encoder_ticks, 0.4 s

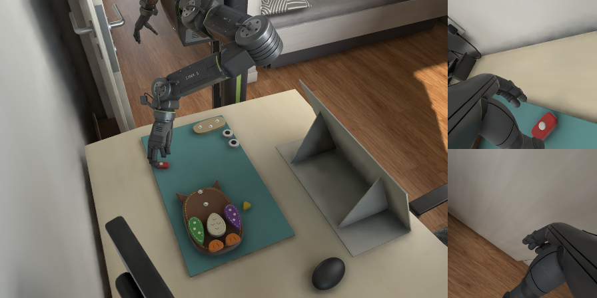R joints 82 128 -132 131 50 -31 19, 161 -427 688, -28 2 -96, 96 -1 -28, 81, tips 13 -10 103, 18 89 104, 3 90 105, -11 90 102, -24 88 86. L joints 44 111 -76 136 36 -63 107, 307 480 805, 0 1 -100, -57 -82 0, 55, tips 13 -6 105, 20 -73 106, 5 -73 105, -8 -33 56, -18 -33 50. Torso joints 613. Base. Camera 371 1176 1571, -25 -63 -74, -93 36 0
2977,3501,546,3534,2621,1696,2262,81,13,-10,103,18,89,104,3,90,105,-11,90,102,-24,88,86,2549,3315,1180,3601,2453,1333,3267,55,13,-6,105,20,-73,106,5,-73,105,-8,-33,56,-18,-33,50,613,0,0,2048

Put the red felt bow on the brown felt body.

2977,3501,546,3534,2622,1696,2262,81,13,-10,103,18,89,104,3,90,105,-11,90,102,-24,88,86,2538,3289,1154,3585,2414,1340,3295,50,13,-10,105,20,-69,106,5,-68,105,-8,-34,55,-17,-33,50,613,0,0,2048
